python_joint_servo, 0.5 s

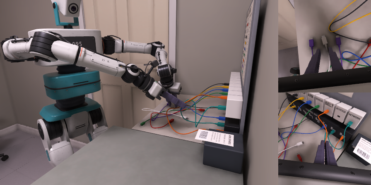R joints 94 -4 -116 68 63 -16 -132, 599 225 928, 47 67 -57, 82 -57 0, 4. L joints 78 60 -100 103 65 -100 153, 396 436 823, -14 49 -86, 96 28 0, 29. Torso joints 353. Base. Camera 1013 -391 1193, -71 64 -27, 68 73 -4
right.servo_j([1.637, -0.074, -2.033, 1.187, 1.094, -0.287, -2.296])
right.gripper.move(0.004)
left.servo_j([1.370, 1.045, -1.738, 1.803, 1.138, -1.739, 2.662])
left.gripper.move(0.029)
torso.move(0.353)
base.move(0.000, 0.000, 0.000)

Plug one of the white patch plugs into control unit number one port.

right.servo_j([1.636, -0.075, -2.033, 1.185, 1.093, -0.287, -2.296])
right.gripper.move(0.000)
left.servo_j([1.409, 1.018, -1.806, 1.791, 1.076, -1.815, 2.631])
